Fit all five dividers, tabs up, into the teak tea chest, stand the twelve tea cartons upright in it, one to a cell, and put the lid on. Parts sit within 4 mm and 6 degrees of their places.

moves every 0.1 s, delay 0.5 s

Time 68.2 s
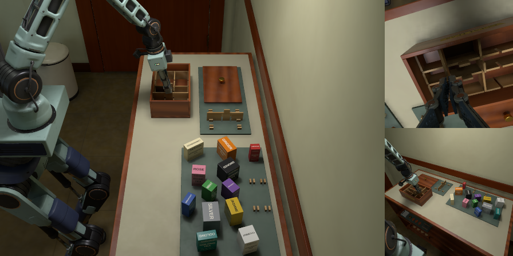C545 R476743550521598500499501600004e414609516

hold
R500503500
hold
hold
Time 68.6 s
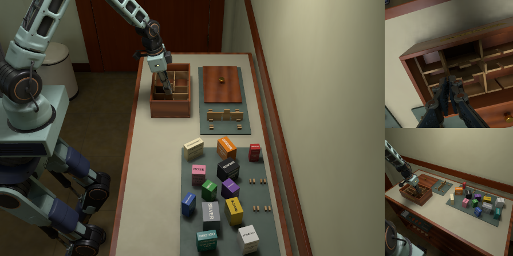C545 R476745550522598500499501600004e414610517

R500500500
R500497500
hold
R500498500
hold
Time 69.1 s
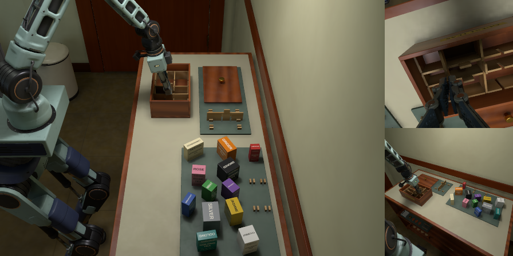C545 R476745550522597500499501600004e414610517

hold
hold
hold
R500500501
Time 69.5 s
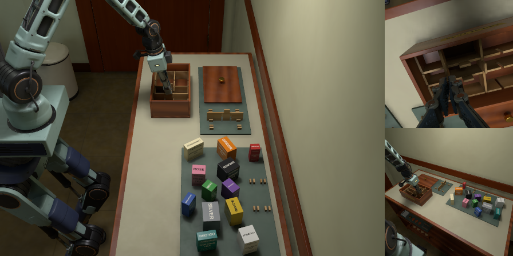C545 R476744550522598500499501600004e414610516

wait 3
R500503500
R500505500
R500504500
hold
hold
R500504500
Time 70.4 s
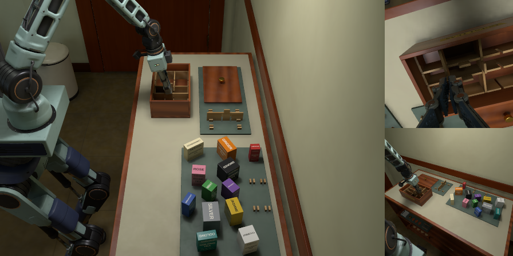C545 R476744550522598500499501600004e414610517

R500508500
R500509501
R500507501
R500506500
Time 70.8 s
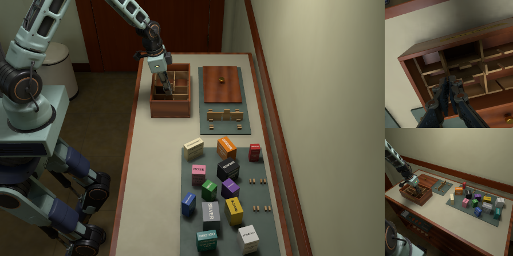C545 R476746550522598500499501600004e414610517

R500505500
R500503500
hold
hold
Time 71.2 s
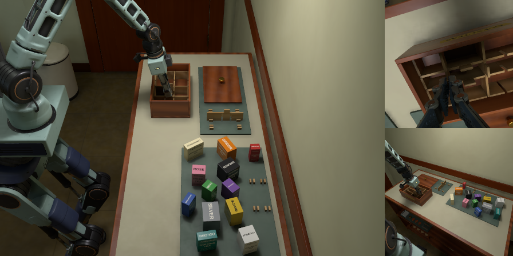C545 R476748550522598499499501600004e415612518

R500500500500500500513
hold
hold
R500500500
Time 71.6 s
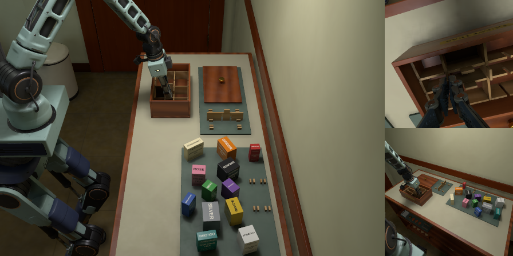C545 R476750550522598500499501600004e416613519

hold
hold
R500491500
R501481500
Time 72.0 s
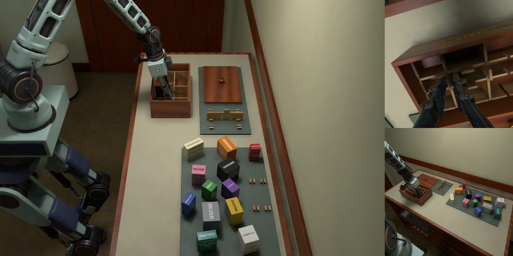C545 R476750550522598500499501600019e416613519

R503471499
R509467497
R525475491
R541488485
R549498482
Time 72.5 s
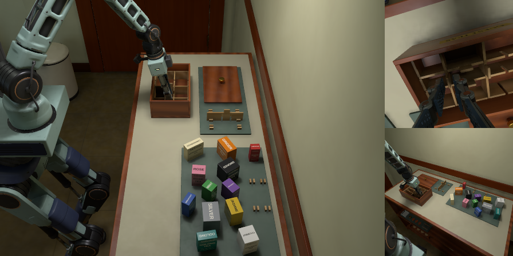C545 R476748550522598500499501600019e415612519

R549501482
R549502482
R549504482501500500500
R549505482
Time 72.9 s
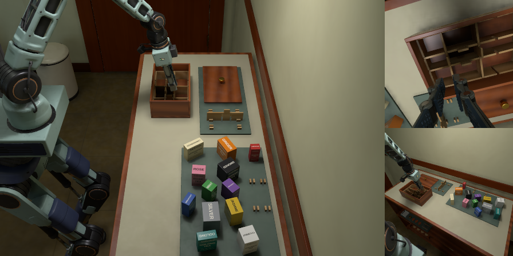C545 R484736547522598500499500600019e414607512

R548505482
R545506483
R541508485
R530510489
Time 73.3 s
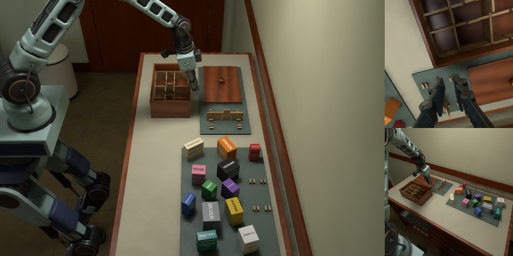C545 R506736539521598499499501600019e426614508

R519510493
R509506497
hold
hold
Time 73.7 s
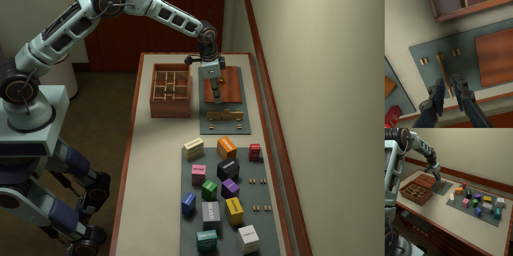C545 R526739532520598500499500600019e439626504

hold
hold
R500506501
R500513501
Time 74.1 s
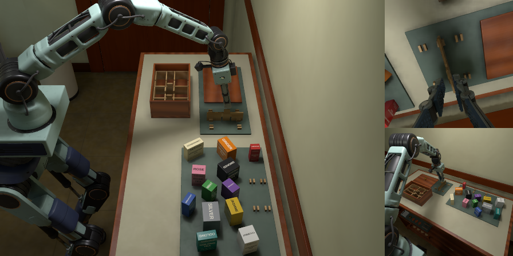C545 R534742529521598500499500600019e445634502

R500518500
R500517500
R500513500
R499509500
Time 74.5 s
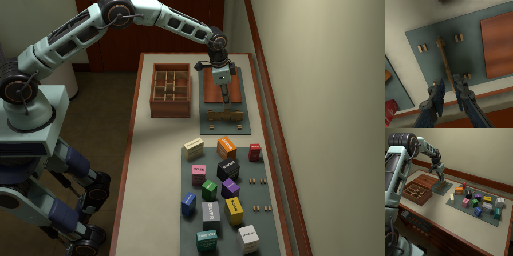C545 R533742529521598500499500600019e445634502

R499505500
R500501500
hold
R500500500500500500481
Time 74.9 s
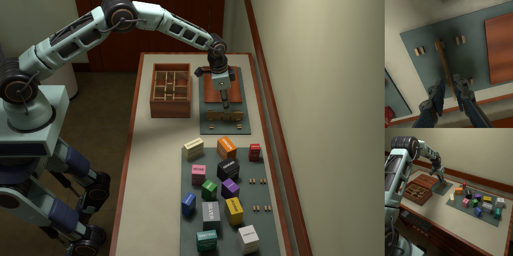C545 R534749530521598500499500600019e447637503

hold
hold
hold
hold
hold
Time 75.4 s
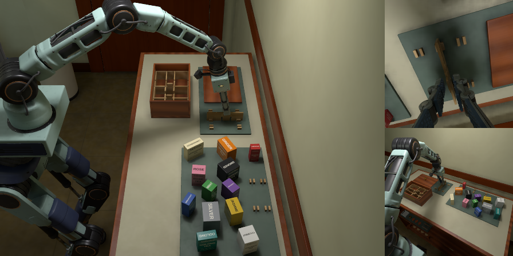C545 R533751530521598500499500600019e447638503

hold
hold
R500491500
R500480500500499500500
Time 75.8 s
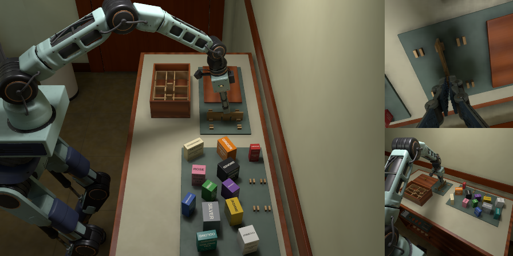C545 R533751530521598500499500600004e447638503

R498470502500494500500
R495466504500487500500
R493468507500479500500
R491476509500474500500
R490481511500472500500
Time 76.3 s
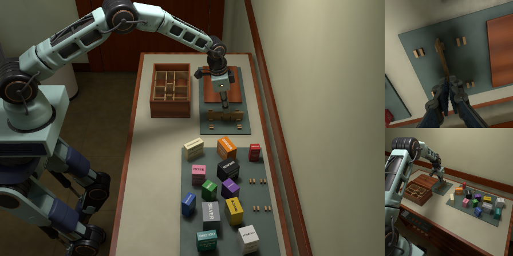C545 R533750530521598500499500600004e447638503

R488484512500471500500
R486486513500471500500
R485489513500471500500
R485490514500472500500
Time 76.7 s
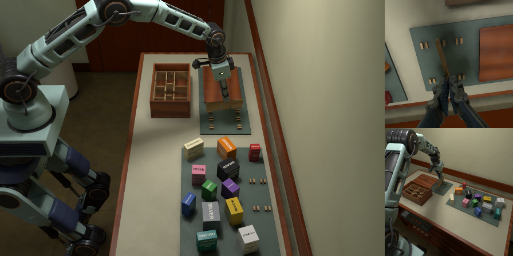C545 R531736531522598504480500598004e443629499

R484492515500472501500
R484494515501472501500
R484495515501471500500
R483496515501471500500
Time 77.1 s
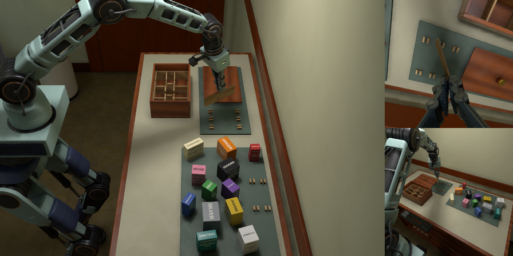C545 R526729536518597513440501580004e442624492

R483497516500471500500
R483498516500472500500
R483499516500472500500
R483499515500472500500
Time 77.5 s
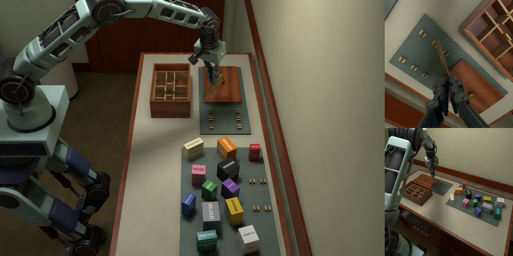C545 R519725543511597519412501548004e442622488

R483500515501472501500
R483500516501471501500
R484500515500472500500
R483500516500472500500
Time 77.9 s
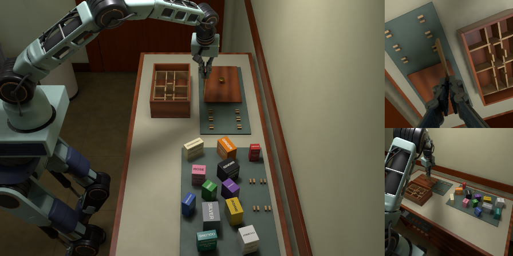C545 R511724549502597522400501505004e443624486

R482500516500471500500
R483501515501471500500
R483501515501472501500
R483501515500472501500
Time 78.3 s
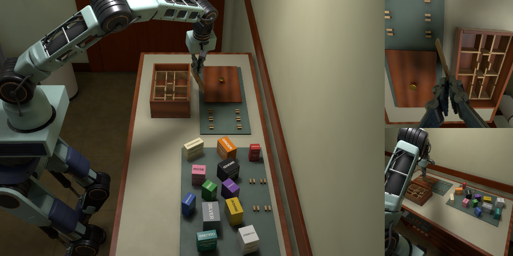C545 R504724556492597522407501462004e446628487

R483501515500472500500
R482501516500471500500
R482502516500472500500
R479504520500475500500
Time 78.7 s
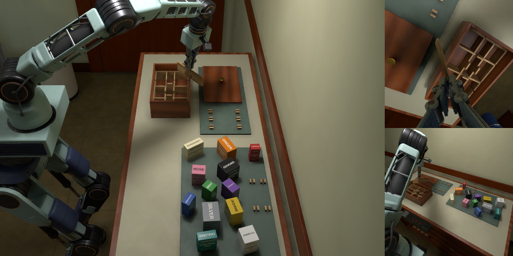C545 R496724563483597516432501426004e447632491

R476506521500480500500
R480507518500488500500
R486508512500495500500
R494506506
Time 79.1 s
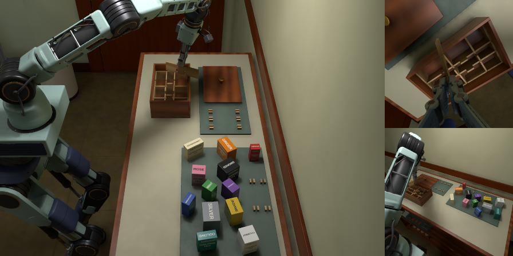C545 R488724569477597508469501405004e448637499

hold
R500500500
hold
hold
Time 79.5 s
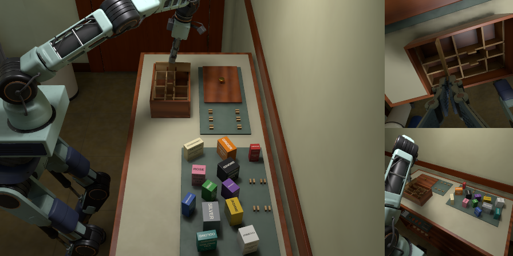C545 R479727578476597500500500400004e447640507

hold
R501501499499501501500
hold
R501502499
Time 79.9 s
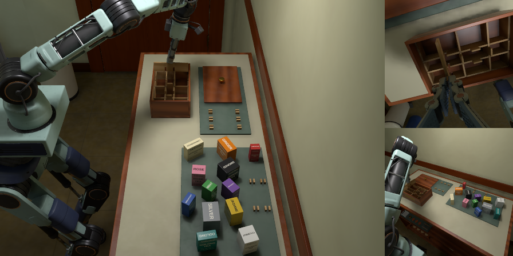C545 R477728579476597500501500400004e446640508

R500504499
R500506499
R501505500
R501503500500500499500
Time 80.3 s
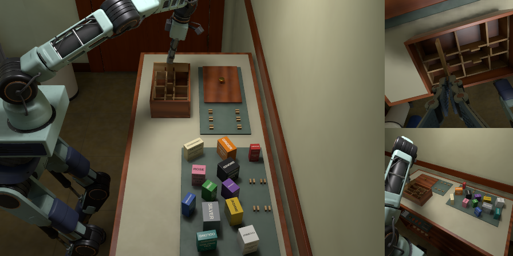C545 R477728579475597500500500400004e447641508

R500504500
R500506500
R500509500
R499511500500500499500
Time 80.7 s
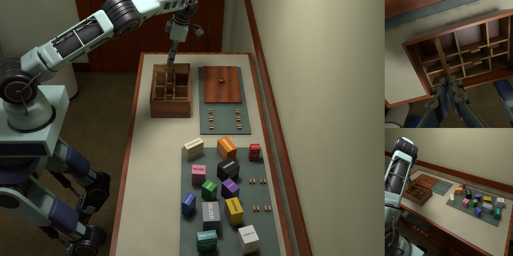C545 R478730579475597500500499400004e447642508

R498512500
R499511500500500499500
R500509500e503505498
R500506500
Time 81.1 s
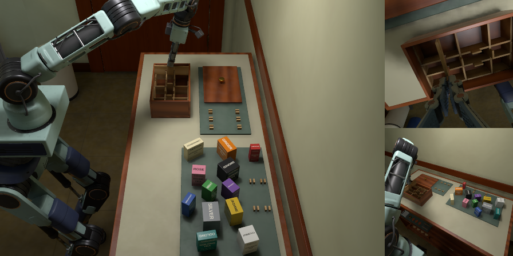C545 R478732579476597500500500400004e447642508

hold
hold
R500500500
hold
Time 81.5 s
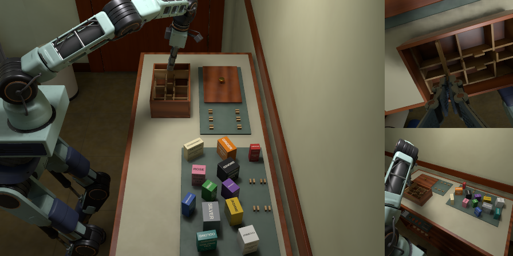C545 R477737579477597499500499400004e448643508

hold
hold
R500500500500500499500
R500501500
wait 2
R500501500
R500502500
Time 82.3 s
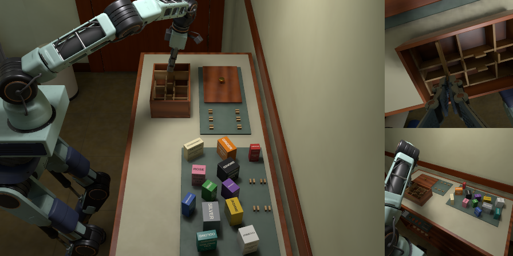C545 R477739579477597499500499400004e448645508

R500502500
R500501500
hold
R500500500499500500500
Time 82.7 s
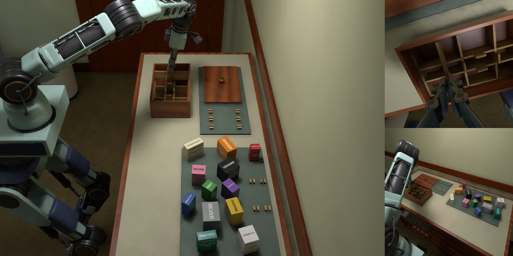C545 R477739579478598499500499400004e448644508

hold
R500501500
hold
R500502500
R500503500
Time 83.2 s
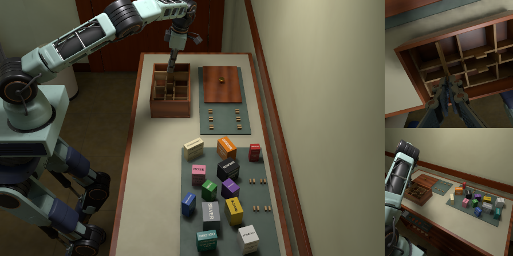C545 R477740579478598499500499400004e448644508

hold
R500501500
hold
hold
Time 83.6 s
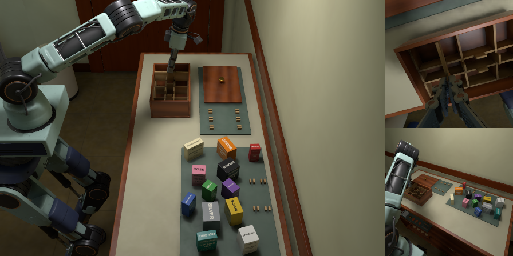C545 R477740579478598499500499400004e448645508

R500504500
R500508500
R500510500
R500509500501500500500
R500505500
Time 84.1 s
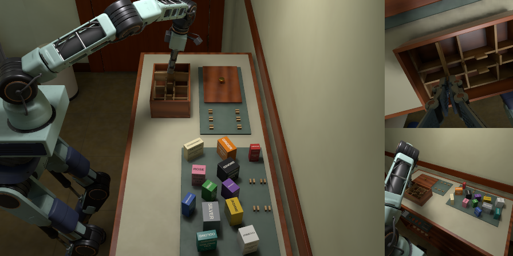C545 R477741579478598499500499400004e448645508

R500502500
R500502500
R500504500
hold
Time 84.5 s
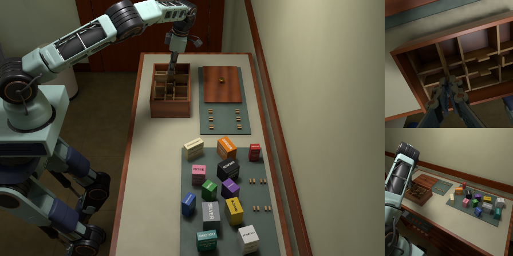C545 R477744579478598499500499400004e449647509

hold
R500500500
R500497500
hold
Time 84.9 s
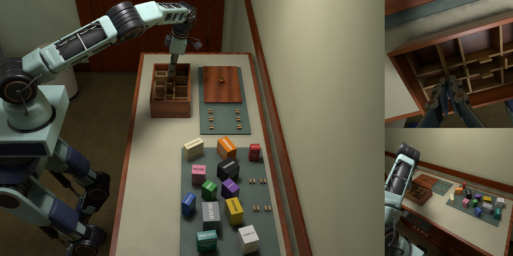C545 R477745579478598499500499400004e449647508

hold
hold
hold
R500500501500500499500
hold
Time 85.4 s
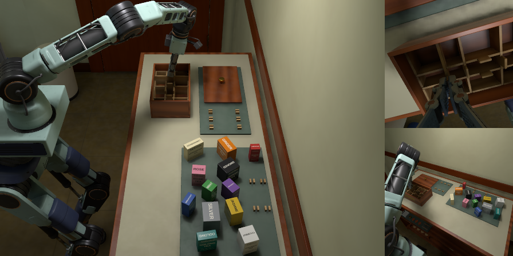C545 R477745579478598499500499400004e449647508

hold
hold
R499500501500501499500
hold
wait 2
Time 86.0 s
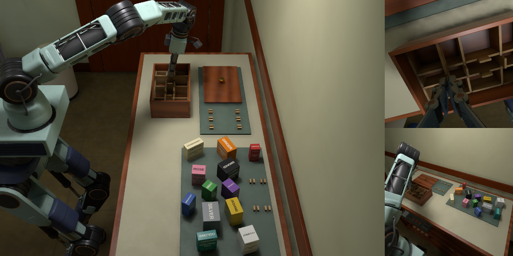C545 R477745579479598499500499400004e449647508

R500500500501500500500
R500502501
R500503501
R500504501
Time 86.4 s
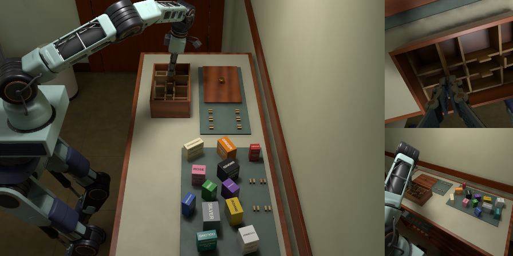C545 R477744579480598499500499400004e449646509

R500504500
hold
hold
hold
R500507501
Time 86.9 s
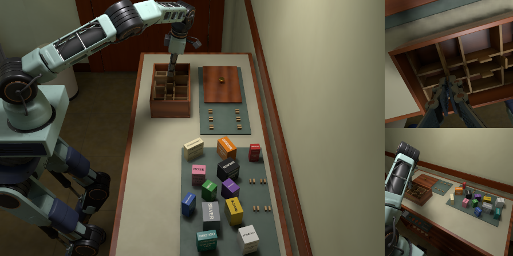C545 R477745579480598499500499400004e449646508

R500513501
R500512501
R500506500
R500503500
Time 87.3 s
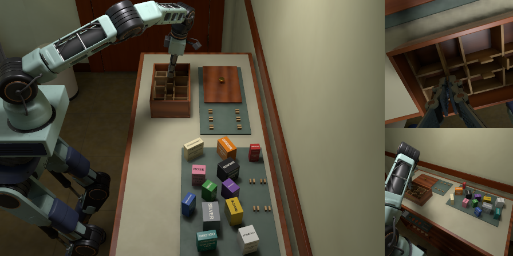C545 R477746579480598500500500400004e449647508

hold
hold
R500500501500500500513
hold
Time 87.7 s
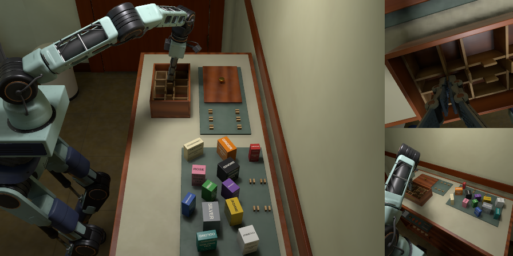C545 R477750579480598499500499400004e449649509

hold
hold
hold
hold
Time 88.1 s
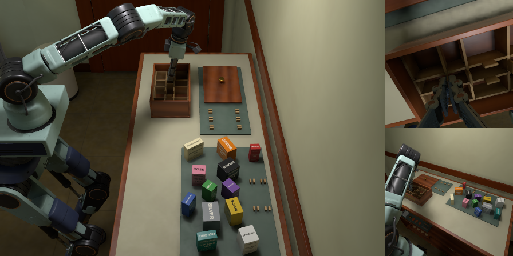C545 R477751579480598500500500400004e450649509

R500492499
R500482499
R500471499
R501466496500501500520
